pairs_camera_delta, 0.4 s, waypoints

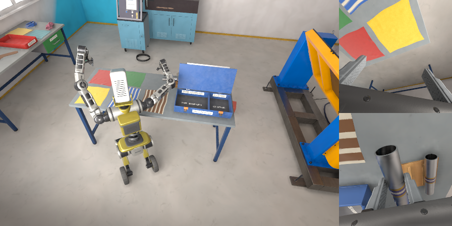R -15 -385 2090, 25 69 68, 2 -71 71, 33. L -749 -412 1675, -24 45 86, -76 46 -46, 110. Base. Camera 1386, 2 -68 -73

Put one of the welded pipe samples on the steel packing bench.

R: position x=-143 y=+30 z=-51 rotation rx=+0.0 ry=+0.4 rz=+0.3 grip=-9 | L: position x=+0 y=+0 z=+0 | base forward=+0 left=+0 turn_left=+0.0
